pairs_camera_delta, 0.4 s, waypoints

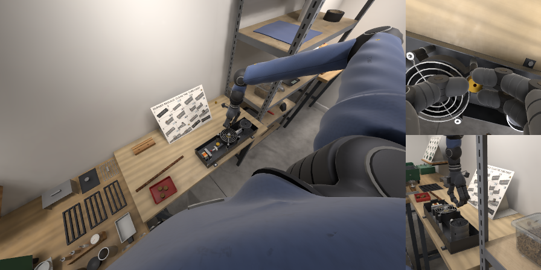R 191 -78 968, 0 56 83, 64 -64 43, 7, tips 0 -17 159, 15 7 159, -15 16 161. Base. Head -24 55. Camera 1727, 0 -57 -82

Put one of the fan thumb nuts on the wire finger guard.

position x=-1 y=+2 z=+2 rotation rx=+2.0 ry=+2.0 rz=-1.4 grip=-7 thumb thumb_x=+0 thumb_y=+4 thumb_z=-2 index index_x=+0 index_y=+0 index_z=+1 middle middle_x=+0 middle_y=-8 middle_z=-4 | base forward=+0 left=+0 turn_left=+0.0
